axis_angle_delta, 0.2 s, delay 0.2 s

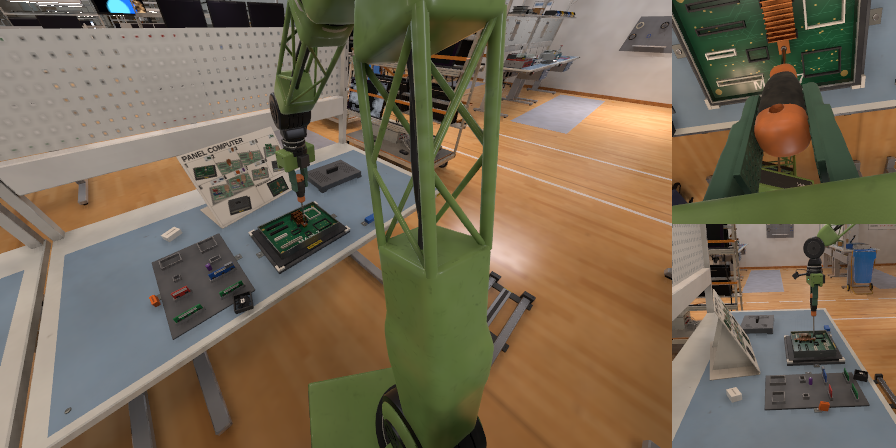R 672 196 210, 0 0 -100, 59 -81 0, 31. Base. Camera 23 181 618, 74 -12 -66, -16 -99 0

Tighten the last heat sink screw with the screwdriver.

position: -0.1 0.0 0.3; rotation: 0.00 0.00 1.00 21.1; gripper: 2.1
base: 0.0 0.0 0.0
